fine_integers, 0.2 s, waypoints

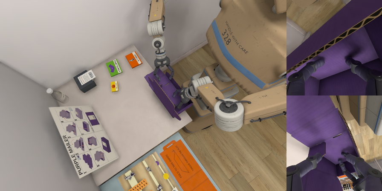R 371 -113 82, 6 55 -83, -93 32 15, 50, tips 0 -34 146, 0 33 147. L 368 26 19, 40 -19 -90, 44 90 0, 44, tips 0 32 146, 0 -28 146. Base. Camera 603 254 971, -7 -34 -94, -92 39 -7
37104,-11322,8162,-15138,22291,6275,5015,0,-3387,14594,0,3288,14659,36790,2569,1914,6138,26199,-1394,4383,0,3219,14627,0,-2824,14640,0,0,0

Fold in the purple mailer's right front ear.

34094,-13307,8162,-16399,21159,5402,5062,0,-3373,14602,0,3288,14662,36679,2714,1082,6090,26325,-1356,6211,0,3371,14727,0,-4425,14937,43,-95,1
